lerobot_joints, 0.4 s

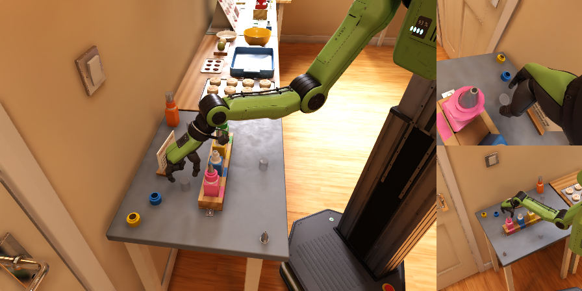R joints 28 1 71 -62 2, 643 -169 58, 0 0 -100, 100 -4 0, 32, tips 15 14 124, 15 80 126, 6 43 75, -10 40 66. Torso joints 803. Base. Camera 738 396 657, -26 -71 -65, -93 36 -2
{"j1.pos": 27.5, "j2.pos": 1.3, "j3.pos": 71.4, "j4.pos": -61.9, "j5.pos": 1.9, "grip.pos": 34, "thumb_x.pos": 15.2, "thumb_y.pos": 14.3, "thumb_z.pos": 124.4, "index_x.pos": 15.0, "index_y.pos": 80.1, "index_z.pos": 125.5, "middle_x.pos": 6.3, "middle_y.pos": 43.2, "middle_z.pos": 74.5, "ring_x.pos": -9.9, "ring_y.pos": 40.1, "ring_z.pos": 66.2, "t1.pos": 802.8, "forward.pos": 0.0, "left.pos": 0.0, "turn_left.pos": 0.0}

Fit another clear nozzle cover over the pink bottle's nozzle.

{"j1.pos": 27.6, "j2.pos": 1.3, "j3.pos": 64.7, "j4.pos": -55.3, "j5.pos": 1.9, "grip.pos": 20, "thumb_x.pos": 15.3, "thumb_y.pos": 23.0, "thumb_z.pos": 124.4, "index_x.pos": 15.0, "index_y.pos": 70.5, "index_z.pos": 125.6, "middle_x.pos": 6.3, "middle_y.pos": 43.1, "middle_z.pos": 74.5, "ring_x.pos": -9.9, "ring_y.pos": 40.1, "ring_z.pos": 66.3, "t1.pos": 802.8, "forward.pos": 0.0, "left.pos": 0.0, "turn_left.pos": 0.0}
